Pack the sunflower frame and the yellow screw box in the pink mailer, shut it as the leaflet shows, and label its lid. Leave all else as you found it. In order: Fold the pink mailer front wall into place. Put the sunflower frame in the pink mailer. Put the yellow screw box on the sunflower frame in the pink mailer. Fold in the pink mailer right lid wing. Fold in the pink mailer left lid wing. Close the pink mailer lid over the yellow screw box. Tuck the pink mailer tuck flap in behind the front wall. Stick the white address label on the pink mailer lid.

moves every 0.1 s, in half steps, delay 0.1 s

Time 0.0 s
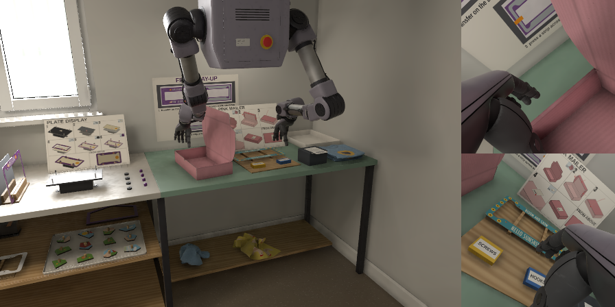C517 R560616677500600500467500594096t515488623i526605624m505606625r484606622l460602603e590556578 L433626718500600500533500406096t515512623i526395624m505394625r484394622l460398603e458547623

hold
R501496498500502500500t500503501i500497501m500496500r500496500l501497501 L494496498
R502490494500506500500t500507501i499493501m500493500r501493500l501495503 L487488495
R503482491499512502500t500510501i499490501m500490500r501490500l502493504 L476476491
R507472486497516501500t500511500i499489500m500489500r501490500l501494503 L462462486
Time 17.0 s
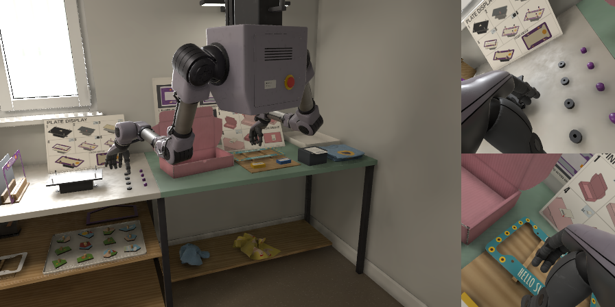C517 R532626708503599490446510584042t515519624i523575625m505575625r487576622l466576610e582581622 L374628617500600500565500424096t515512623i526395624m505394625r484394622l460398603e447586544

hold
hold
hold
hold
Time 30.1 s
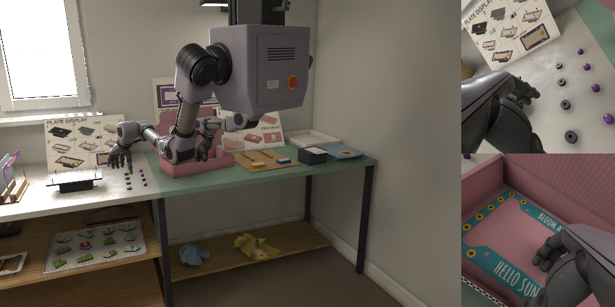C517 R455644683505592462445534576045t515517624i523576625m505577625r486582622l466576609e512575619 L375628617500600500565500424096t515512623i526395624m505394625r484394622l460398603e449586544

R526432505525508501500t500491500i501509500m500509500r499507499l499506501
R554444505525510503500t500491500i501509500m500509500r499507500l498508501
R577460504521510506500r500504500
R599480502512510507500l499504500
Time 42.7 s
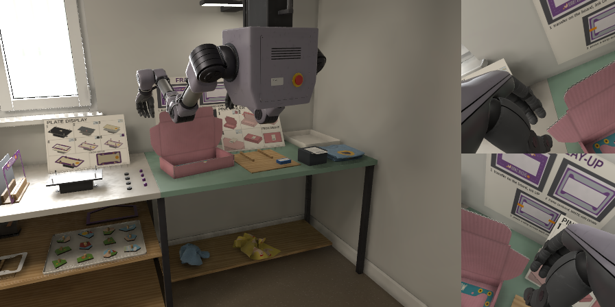C517 R494577725480597490465502593023t515528624i522566625m505566625r487567622l468568610e537573644 L395579683515599505551497414024t515473624i522434625m505434626r487433622l468432610e446561601

R466518536499488497500 L495514515501500496500
R454526549499484497500 L493520519499500496500
R451528554499482497500 L492522523499500496500
R451526553499482497500 L492520523502500494500
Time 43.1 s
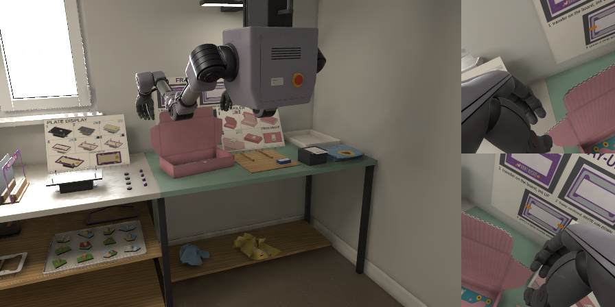C517 R486582734483598486455505589023t515528624i522566625m505566625r487567622l468568610e535567649 L394582686518598505550495414024t515473624i522434625m505434626r487433622l468432610e445559602

R462520541499486497500 L494518517
R478514526500492500500 L494510511501498498500
R489508513
L500502500
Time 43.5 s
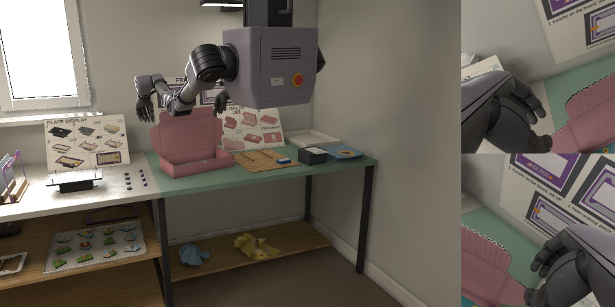C517 R479586742485597483447507585023t515528624i522566625m505566625r487567622l468568610e531555657 L392586690521598506551494414024t515473624i522434625m505434626r487433622l468432610e443555604

hold
hold
R500506500m500499500r500498499l501497500 L502506501t500499500i500501500m500502499r500502500l500502500
R498514499i500501500m500500501 L504514501t500498500m500501500
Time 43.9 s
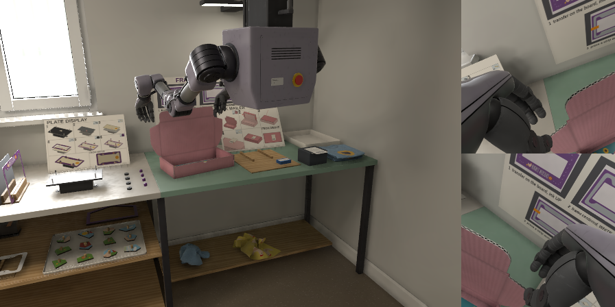C517 R479586742485598484448506585023t515528624i522566625m505566625r487567622l468568610e531555657 L393586690521598506551494414024t515473624i522434625m505434626r487433622l468432610e443555604

R497522497t500504500i500498500m500499500 L506522502t501494499i500503499m500502499r500502500
R495528496t500501500m500498500r500497500l500498500 L506528502t500498500i500502500m500502500r500503500l501503500
R496534494t500503501i500497501m500495500r500496500l501496500 L508534503t500497500i500504500m500505500r500504500l501505500
R496536494t500503501i500496501 L508534503t500498501r500504500
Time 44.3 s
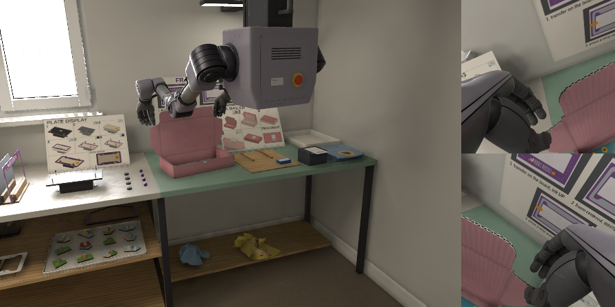C517 R478591741485598484448506585020t515530624i522565625m505564625r488564621l468565610e531556656 L394591690521598506551494414018t515469624i522436625m505436625r488436622l468435610e444557603

R496532494i500496500 L508530503t500501500i500499500m500499500
R495520496t500503499m500498499 L504522501t500496499i500502499m500501499
R497514497t500502500m500499500 L502516501t500499500i500501500m500501500
R499510497t500502500i500498500m500498500r500499500l501497500 L502510501i500501500m500501500r500502500l500502500
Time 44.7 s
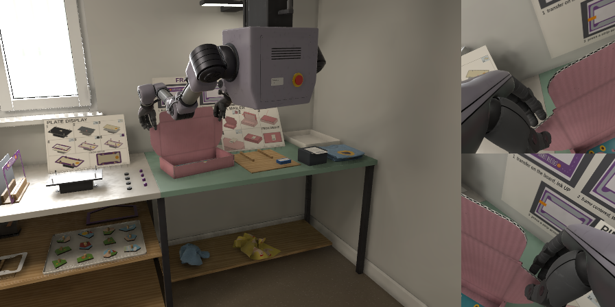C517 R477597740485598484448506585012t516533624i522561625m505560625r488561621l469561610e531558655 L395597691521598506551494414014t515467624i522438625m505438625r488439622l469439610e445558603

Rt499504500i500495500m500495500r500496500l501494500 L502504501t500496499i500501500m500501500r500503500l501503500
Rt499505500m500495500l501494500 Lt500499500i500501500m500502500l501504500
Rt500505500i500495500m500495500r500496500l501494500 Lt500496500i500503500m500504500r500505500l501506500
Rt500505500i500495500m500495500r500496500l501496500 Lt500498501i500503501r500505500l501506500
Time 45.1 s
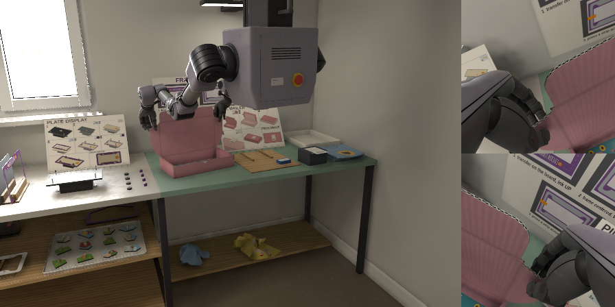C517 R477598740485598484448506585004t515537624i521556625m505556625r488558621l470556610e531558654 L395598691521598506551494414010t515465624i522439625m505440625r488442622l470442610e446559603

Rt500505500i500495500m500495500r500496500 Li500503500m500504500r500505500l501505500
Rt500503499i500499499m500499499r501494500l501497499 Lt500496500i500504500m500504500r500505500
Rt501507497i500498498m500499498r501494500 Lt500495500i500505500m500504500
R500502500t502512495i500496498m500498498 Lt499500500m500505500r500501500
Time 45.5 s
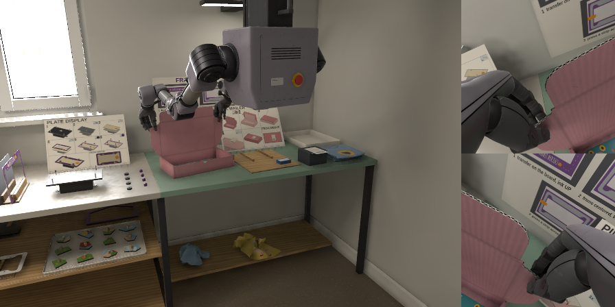C517 R477598740485598484448506585000t515538625i521554626m505554626r489553622l471552609e531558654 L395598691521598506551494414003t515463625i521443625m505445625r489447622l471448610e446559603

Ri500495498r500499499l500499500 Lt500501500i500505500r500500499
Rm500497499r500498499 Lt500495498i500501499m500500499r500502499l500502500
Lt501489497i500503498m500500499
Rr500498499 Lt501485496i500503498m500501499
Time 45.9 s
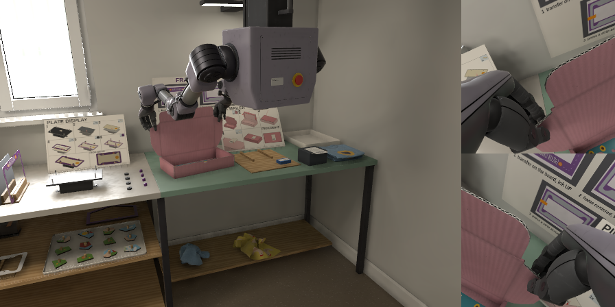C517 R477598740485598484448506585000t515540624i521554625m505553625r489552622l471550609e531558654 L395598691521598506551494414001t515463625i521447625m505447625r489448622l471449610e445559603

Li500504498m500502499r500502499
Li500505498m500503498r500503499
R501500498500506500500 L501500498498494499500t501489496r500504498
R501500496498514499500 L501500496499486497500
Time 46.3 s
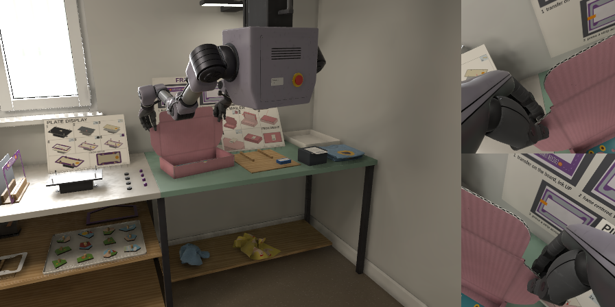C517 R477598740485598484448506585000t515540624i521554625m505553625r489552622l471550609e531558655 L395598691521598506551494414000t515460625i521446625m505446625r489448622l471450610e446559603

R502500494496526499500 L504500495499476497500
R503500492496536499500 L505500493496464499500t502489496m500503499r500503499
R506500489497546497500 L507500492495454496500
R505500487492554497500 L510500491496446494500
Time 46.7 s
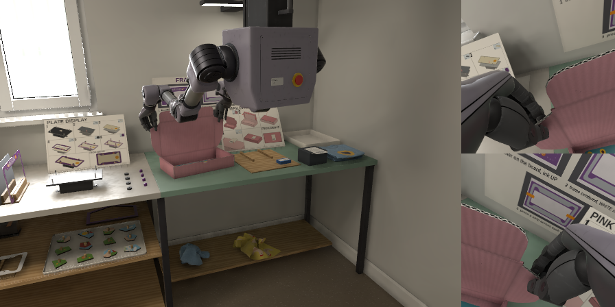C517 R478598739483597485468508594000t515539624i521553625m505554625r489554622l471550609e530561651 L396598689521597508568491427000t515461625i521447625m505446625r489447622l471450610e449561603

R503500486490558498500 L512502491495442492500i500503499r500505498
R501500485487560502500i500498500 L513502494494440487500i500501500
R498502487482560504500 L515502495496440482500t503487496
R497502486476560506500 L517502495496438477500
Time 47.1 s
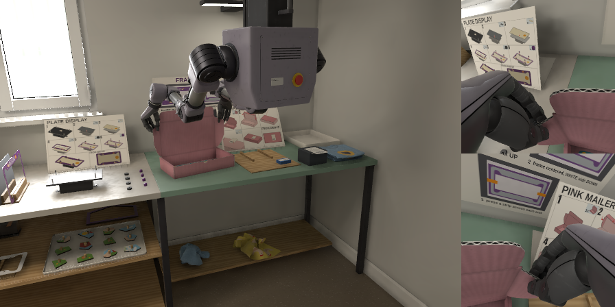C517 R479598736476596486511517598000t514539624i521552625m505554625r489555622l471550609e526562647 L398598687524596514592483464000t514461625i521447625m505446625r489446622l471450610e454561604

R497502486473560509500 L516502497497440473500i500503499
R495502485472560513500 L515504499500440470500
R493504485476562515500 L515504499502438471500
R493504485480562514500 L515504499503438474500
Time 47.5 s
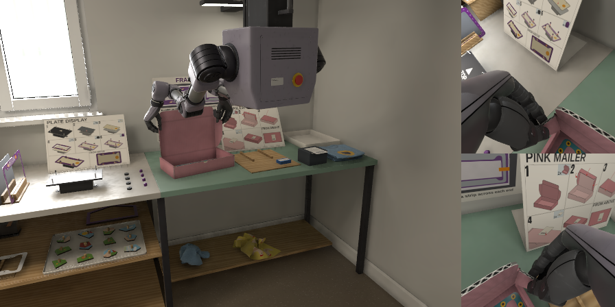C517 R478598733461591483549536579000t514538624i521553625m505554625r489553622l471550609e523556649 L401598687533591527593464507000t515461625i521447625m505446625r489448622l471450610e454557608

R491502484484564514500 L519504500504436478500
R490502486489564513500 L518504502505436485500
R488502487492564510500 L520504503506436489500
R488502487495564509500 L519504505505438491500
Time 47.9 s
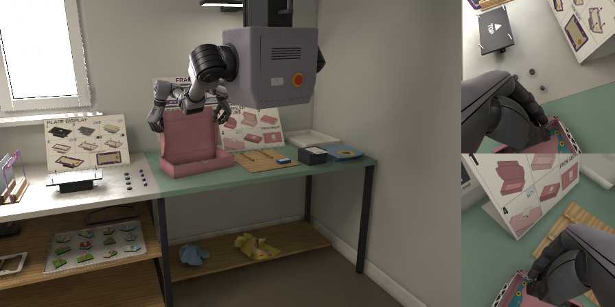C517 R475598731448585497576548545003t514536625i521553625m505554625r489553622l471550609e521554649 L404598688527585545575452546003t515464625i521447625m505445625r489448622l471450610e455554610

R487502489497558508500 L516502508505444493500
R488502493498546506500 L512502509504454495500i500502499r500502499
R491502497498532506500 L510502508504468495500
R494502498499516504500t502512496i500499499m500498499r500499499 L507502505503486497500t502487496m500503499
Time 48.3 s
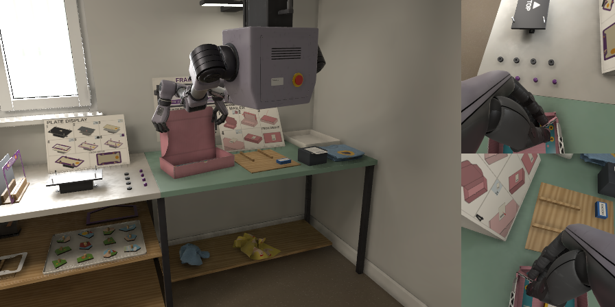C517 R473598730447583517585551512003t514535625i521553625m505555625r489553622l471550609e517552648 L406598689510583554550449570004t515464626i521446625m505445625r489448622l471450610e458552612

R500500500499494502500t501504499i500499500m500499500r500499500 L500502500501506498500t501496499i500501500m500501499r500501500
R505500504500474500500t500499500i500501500m500500499r500501500 L494500498498526499500t500501500i500500501m500500499r500501500
R508500507499458496500m500501500l500501500 L491500497497542501500i500499500m500499500r500499500l500499500
R510500508500448494500t500499500i500501500r500501500l500502500 L489500494497552503500t500501500l500498500
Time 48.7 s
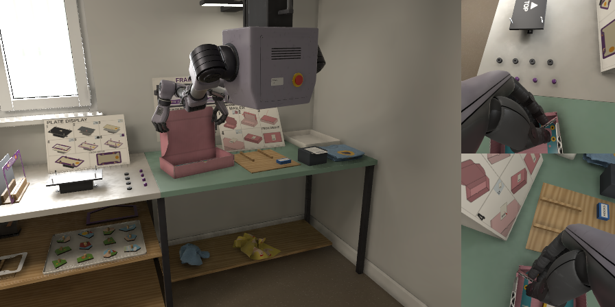C517 R474598730446584512584551519005t514534625i521554625m505556625r489554622l471550609e518552648 L406598689515584552557449565006t515466626i521446626m505444625r489447622l471450610e457551612

R510500508502446494500t500499500i500501500m500502500r500501500 L487500495496554505500i500499499m500498500r500498500
R510500508504448495500t500497500i500503500m500503500r500503500l499504500 L489500496496552505500t500503500i500497500m500497500r500497500l499496500
R507500509505454493500t500495500i501509500m500506500r499506500l498508500 L490500498495546507500t500506499i501492500m500493500r499491500l499495500
R505500508505458493500t501493499i501513499m500509500r499513500l498511500 L490500498497542508500t500507499i501488500m500491500r499486499l497487500
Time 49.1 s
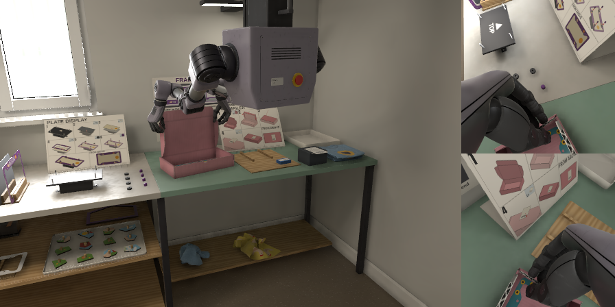C517 R476598731450586493572546552010t514532625i521556625m505558625r488556622l471553609e520554649 L404598688530586541579454540010t515467626i521443625m505442625r488444622l471447610e455553610

R505496508506460494500t501494499i501512499m500508500r499512499 L488496498499540508500t500506499i501489500m500491500r499486499l498490500
R507492509510458497500t501502499i500500501m500499500r499506499l499504500 L489492496500542511500t500498499i500500501m500501500r499494499l499494500
R510486508513454500500t500501500i500499501m500499500r500501500l499504500 L489486496506546513500t501500500i500501501m500500501r500499500l499496500
R512482509516450502500t500498500i500501500m500503500r500501501l499507500 L489482496510550512500t501503500i500498500m500497500r500499501l499494500
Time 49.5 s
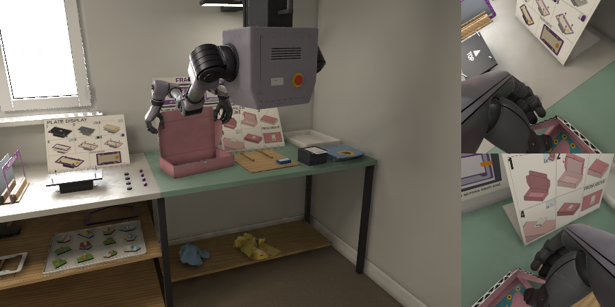C517 R477597732457589483553540575022t515528624i522566626m505564625r487568621l469563609e522555650 L402597687535589530591460512022t515472624i522434626m505435625r487431621l468436610e454555608

R515482512521446506500t500493500i501506499m500508500r500504501l498509500 L484482492516554514500t500507500i501494500m500493500r500497501l498492500
R518482515524442511500 L476482489519556518500
R523490519525440513500 L471490487522560516500
R523502523524440515500 L469502491524560515500t500501500
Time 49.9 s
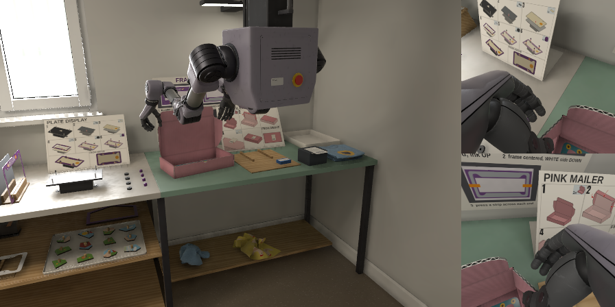C517 R481593735460590480515528595033t515523624i523571625m505571625r487571622l467572609e528563649 L398593685536590526591472469033t515477624i523430626m505430625r487429622l467429610e452563603

R517516523522440516500 L472516494525560513500
R514528520521440518500 L478528496526560511500
R508534513519446518500 L483534500525554507500
R503536510515456516500 L489536502522546504500
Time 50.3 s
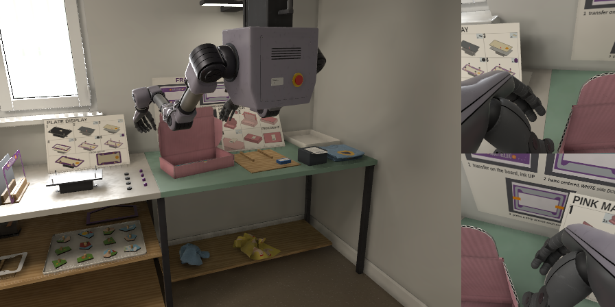C517 R484597739460589477469510594034t515522624i523571625m505571625r487571622l467572609e540567652 L392597684539589525569490428034t515478624i523429626m505429625r487429622l467428610e444568594

R500528506508468513500 L493528502516532504500
R501518504505480510500 L495518502510520502500
R501510503502490505500 L499510502504510499500
hold
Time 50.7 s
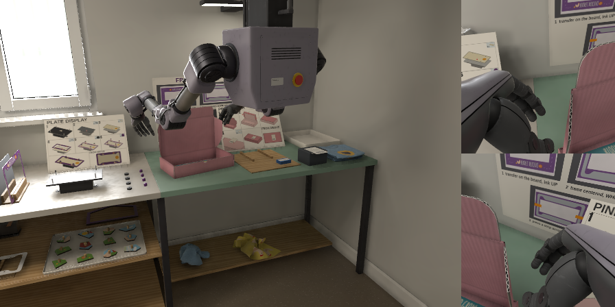C517 R485602740458587474449501586034t515522624i523571625m505571625r487571622l467572609e545566656 L391602685543587525552499414034t515478624i523429626m505429625r487429622l467428610e437566591

hold
hold
R497500497499500502500 L504500506504500495500
R494500494500500506500 L506502513509500493500
R487502489495500513500 L510502520513498488500
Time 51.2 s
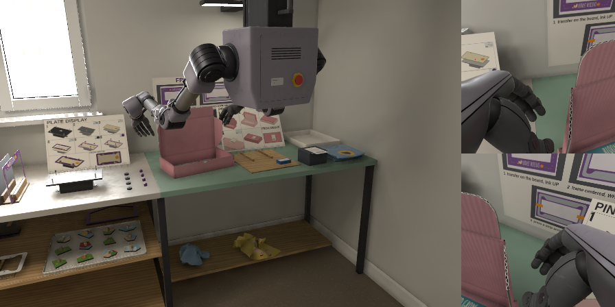C517 R484602740457586474448500585034t515522624i523571625m505571625r487571622l467572609e546566656 L392602685544586526551499414034t515478624i523429626m505429625r487429622l467428610e437566591

R482504485491500518500 L516502525515498482500
R475504480490500522500 L518502528514500479500
R472504477487500523500 L515502523513500481500
R468502478489500517500 L510502514509500486500
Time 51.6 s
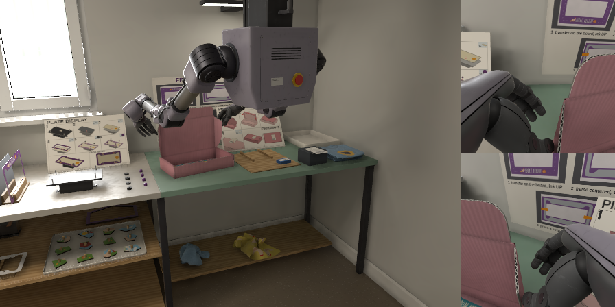C517 R480603737447579470448498586034t515522624i523571625m505571625r487571622l467572609e547568655 L395603690554577534552502414033t515478624i523429626m505429625r487429622l467428610e435564592

R469502480493500512500t501501501m500498500r500497500l500498500 L508502507505500493500
R469502485495500509500t501505500i500501500m500495500r501494500l501495500
R473502486m500495500 Lt502500500
R480500491t501506500m500499500r501494500l501495500
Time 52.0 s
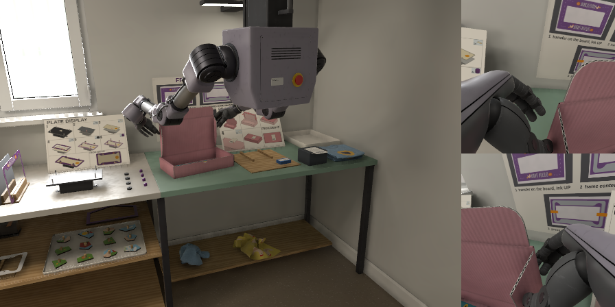C517 R473603733439571465448498586033t514523625i523572625m505570626r487569622l467570609e546569654 L397603692559572537552502414034t513478624i523429626m505429625r487429622l467428610e434562593

R483500494t501506500l501496500 Lt503500500
R486500497i500501500
R488500498t501502499m500498499r500501499l500500501 Lt503500500
R488500498t503518495i499492499m500493498l500501500
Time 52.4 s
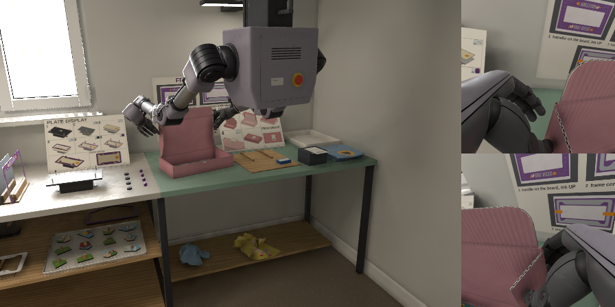C517 R470603732439571465448498586030t514526625i523572625m505570626r488564622l468565609e544569653 L397603692558572537552502414034t514478624i523429626m505429625r487429622l467428610e434562593

R490500498t505534486i499482496m500488496 L503500499
R492500499t507544478i498477493m500485495r501494498 L504500495t503499501
R491500501t505534482i498480493m500485494r500495499 L507500492t504499501
R493498502t504524487i498481493m500486495l500498500 L509502488
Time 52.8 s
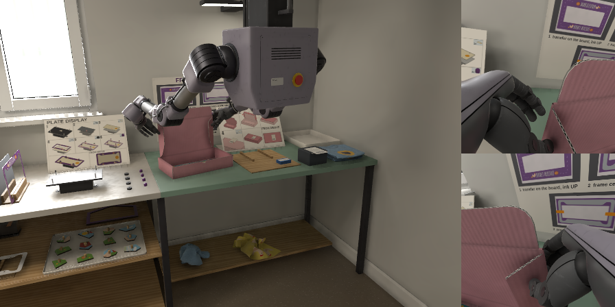C517 R468603731439571465448498586004t515545619i522564624m505564624r488564621l468565609e542568653 L397602692558572537552502414034t514478624i523429626m505429625r487429622l467428610e435563592

R495498502i499481493m500486495r500497499l501496500 L509500488t503499500
R495500502t504523488m500486495r500497499 L509500488499500502500
R493498502t504525486i498481492m500485494r500497499l501496500 L508502490
R495498502m500485494 L512500496501500498500
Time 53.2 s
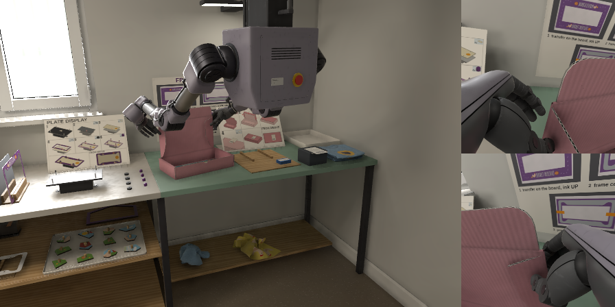C517 R467603732439571465449498586000t515546619i522560623m505560624r488560620l469562609e542567654 L399603689558573537552502414033t516478625i523429626m505429625r487429622l467428610e436568589

R495498502 L518500502
Rt504526485i498480491m500484493r500498500l500498500 L524500511501500496500
L525502518t501497500i500503500m500502500r500502500l500501500
L525500520t501499500i499506500m500505500r500505500l501505500
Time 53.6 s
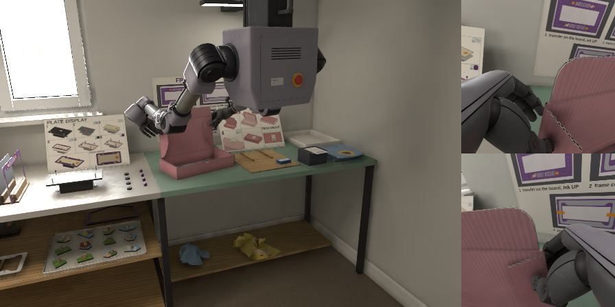C517 R467603733439571465449498586000t514546620i522560623m505560625r488560620l469560609e541566654 L402603689559572537551502414033t515477625i523429626m505429625r487429622l467428610e438570588

Rm500484492r500496499 L521500518503498499500t501499500i499506500m500505500r500506500
L514500514i499506500m500505500r500506500l501505500
L509500510t501497500i500502500m500500499r500505500l501506500
L507500511t502491498i500504498m500501499r500505500l501506500
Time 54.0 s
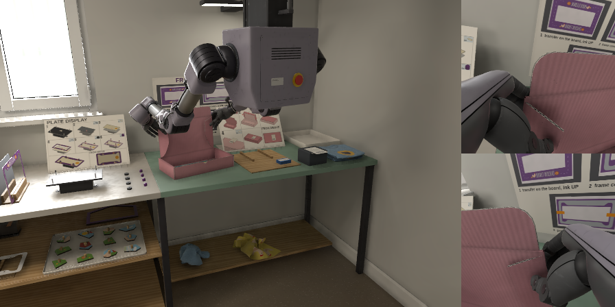C517 R466603733439571465449498586000t514546620i522560623m505559624r488558620l470559609e541566654 L406603692559571538552503414028t514477625i522435626m505434625r488435622l468433610e441570590

Rt504526486r500497499 L507500511t502489498
L505500508500500500500t502490498i500505499m500502500r500504500l501503500
L504498508i500505499m500502500
L502498507t502494499i500505499
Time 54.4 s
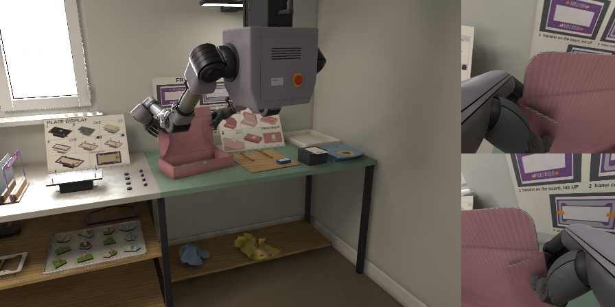C517 R466603733439571465449498586000t515546620i522560623m505559624r488557620l470559609e541566654 L407603694560571538552502414020t514471623i522438625m505435624r488439622l469439610e442569591

L502498507t502492499i500506499m500502500l500501500
L500498506t502491498i500505499m500503500r500501500l500501500
L499498508t502490498i500506499r500502500l500502500
Rt503525486i498480491m500484492r500497499 L499498508t501490497i499507498m500504499r500503500l501503500
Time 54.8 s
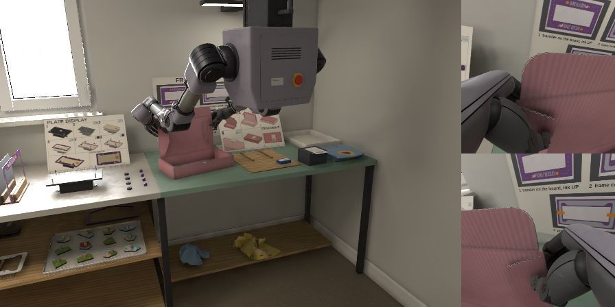C517 R466603732439571465449498586000t515546621i522560623m505559625r488557620l470559609e541566654 L407603695560571538552502414013t514468623i521442624m505438625r488441622l469440610e442568592

L500498506t501490497i499507498
Lt501490497i499507498m500504499r500502500l501502500
L499500502t502489497i499507498
Lt502488496i499508497r500502500l500501500
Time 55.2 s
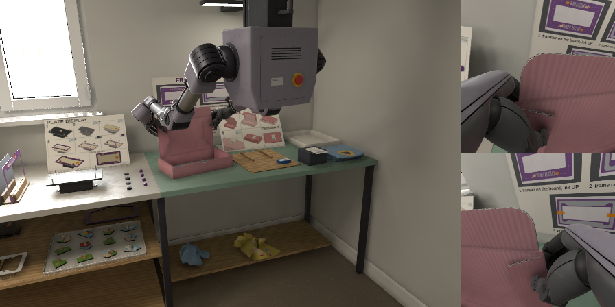C517 R466603732439571465449498586000t514546621i522559624m505559625r488557620l470559609e541566654 L407603696560571538552502415006t514464623i521444624m505442624r488444622l470443610e441567593

Lt502486496i499510497m500502500l500502500
Rt502525487r500497499 Lt503485495i499511496m500503500r500503499
Lt503483494i499512495m500504499r500505498l500502500
Lt503481493i499514495m500504499l500502500
Rt502519490i499485493m500488494 Lt502485495i499510496r500504499
R501500498t501507497i500495498m500496498r500499500 Lt501495499i500503499m500501500r500501500l500500499
Rt500499500i500501500m500501500r500501500 L503500499t501500500i500499500m500499500r500499500l500499500
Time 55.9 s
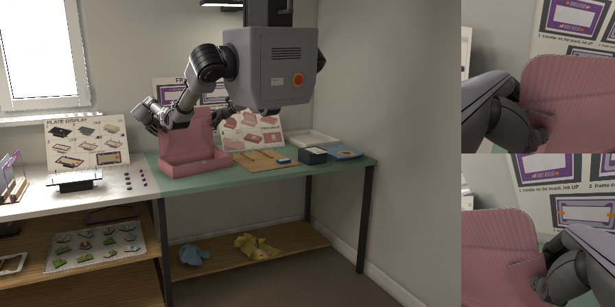C517 R466603732439571465448498586000t514545621i522559624m505559625r488556620l470559609e541566654 L407603696560571538552502415004t513464623i521445625m505445624r489446622l471446610e441567593

R503500497l500501500 L501500496t500500499i500498500m500498500r500498500l500498500
R506500496i500501500m500501500r500502500l500502500 L500500494t500500499m500498500r500498500l499497500
R506500496t500500499 L501500492t500500499i500499500m500498500r500498500
R508502496t500498499i500501499m500501499r500503500l499504500 L499500491t501501500i500497500m500497500r500497500l499496500
